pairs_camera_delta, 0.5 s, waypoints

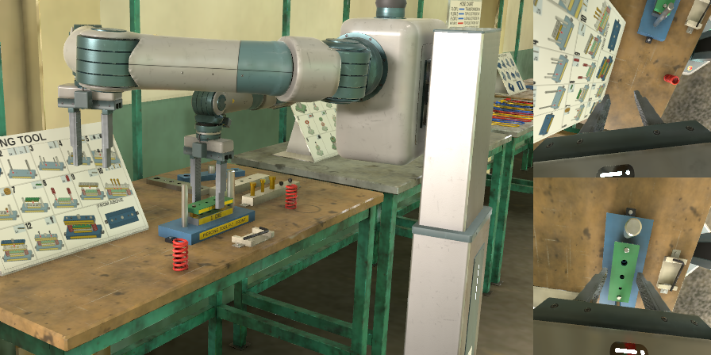R -151 60 1805, -3 97 24, 81 17 -56, 68. L -384 -37 1537, -3 97 24, 98 7 -17, 56. Base. Camera 579, 3 -97 -24

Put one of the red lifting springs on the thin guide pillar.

R: position x=+12 y=-72 z=+2 rotation rx=+0.2 ry=-0.3 rz=-0.1 | L: position x=+98 y=+68 z=-14 rotation rx=+0.1 ry=+0.0 rz=-0.1 grip=+2 | base forward=+0 left=+0 turn_left=+0.0
